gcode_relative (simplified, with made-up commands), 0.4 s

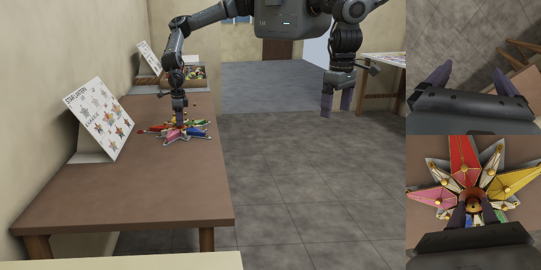R 458 -239 50, 0 0 -100, -61 -79 0, 37. L 300 450 244, 0 0 -100, 100 0 0, 94. Base. Camera 1136 923 545, -53 -75 -39, -81 58 -4

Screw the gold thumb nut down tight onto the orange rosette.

T1 G91 G1 X0.3 Y0.3 Z0.8 A0.2 B-0.3 C47.8 S37.2
